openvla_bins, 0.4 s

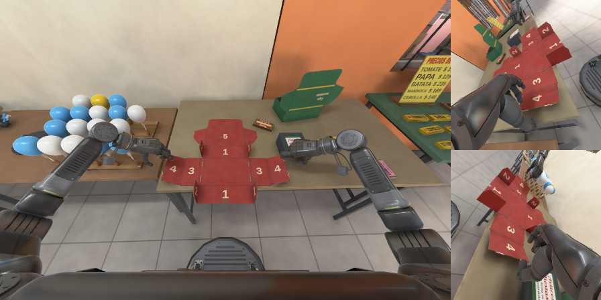R 280 46 648, -8 46 88, -96 -26 5, 26, tips 16 19 106, 16 75 108, 6 43 74, -10 40 66, -21 39 59. L -280 49 649, 9 61 79, -96 26 -9, 56, tips 17 -4 122, 17 -96 125, 4 -55 109, -11 -42 95, -20 -36 77. Base. Head 0 50. Camera 632, 0 -63 -78

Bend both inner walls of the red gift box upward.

128 128 128 128 128 128 69 128 128 128 128 128 128 128 128 128 128 128 128 128 128 128 128 128 128 128 128 128 255 128 132 127 130 125 127 128 109 129 129 98 132 124 87 133 128 128 128 128 128
